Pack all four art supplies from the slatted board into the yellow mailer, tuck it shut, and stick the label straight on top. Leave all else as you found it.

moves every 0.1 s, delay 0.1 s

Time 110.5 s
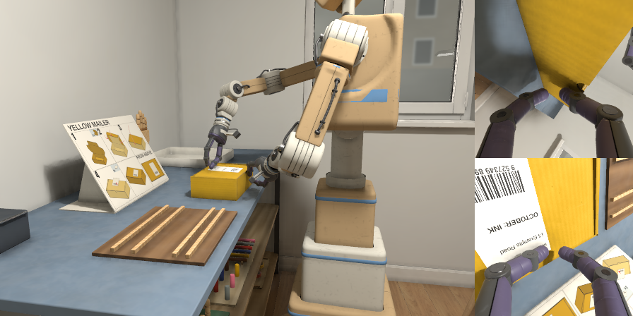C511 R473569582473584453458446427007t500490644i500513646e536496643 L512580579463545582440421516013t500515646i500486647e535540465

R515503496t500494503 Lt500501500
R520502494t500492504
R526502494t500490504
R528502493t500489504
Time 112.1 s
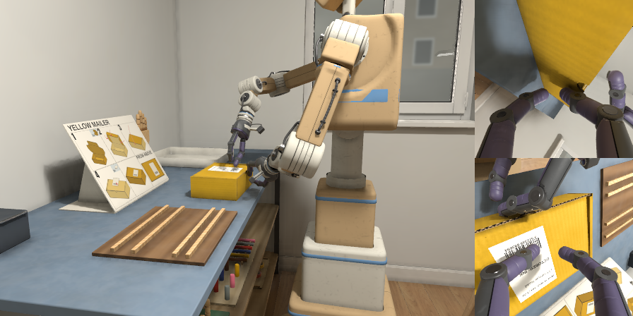C511 R491562581473584453458446427020t500477648i500513646e543495656 L512580579463545582440421516013t500515646i500486647e535540465

R464506532 Lt500501500
R470512526t500503499
R483518515
R494520505
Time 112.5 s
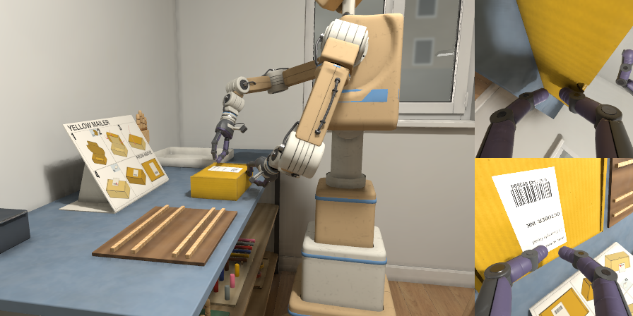C511 R477566593473584453458446427011t500485646i500513646e541495653 L512580579463545582440422516012t500515646i500486647e535540465

R503514499
R508506498
R515503496t500493503
R522502494t500491504e508503511
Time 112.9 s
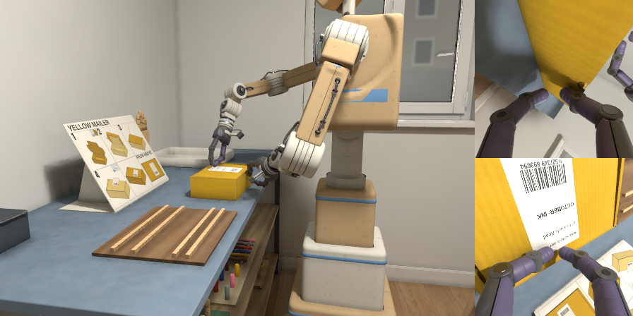C511 R477570593473584453459445427004t500492643i500513646e541496653 L512580579463545582440421516013t500515646i500486647e535540465

R526502493t500489504
R528502493t500488505 Lt500499500
R529502492t500487505
R529503492t500487505
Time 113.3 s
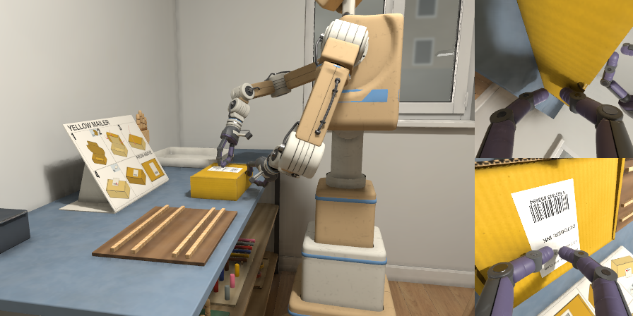C511 R485570591472584453459445427005t500491643i500513646e545498658 L512580579463545582440422516013t500515646i500486647e535540465

R529503493t500486505
R528503493t500485505
R525503494t500484505
R521504495
